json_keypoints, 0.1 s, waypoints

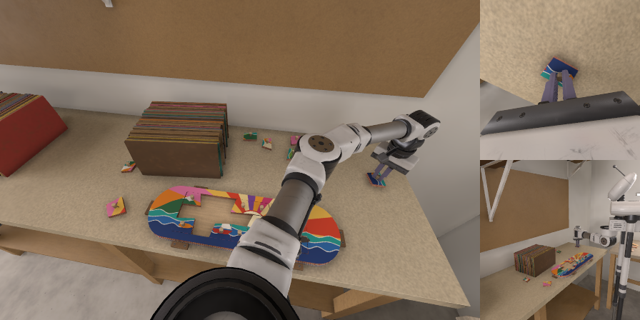R 605 -579 29, 0 0 -100, 86 51 0, 10. Base. Head -10 47. Camera 249 -14 593, 67 -12 -73, -17 -98 0
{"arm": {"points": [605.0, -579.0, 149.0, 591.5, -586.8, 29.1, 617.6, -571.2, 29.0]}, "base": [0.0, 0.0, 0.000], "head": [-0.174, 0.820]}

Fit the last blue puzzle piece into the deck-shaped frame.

{"arm": {"points": [603.5, -564.2, 186.4, 594.4, -569.4, 66.5, 611.7, -559.0, 66.4]}, "base": [0.0, -0.2, 0.000], "head": [-0.172, 0.820]}
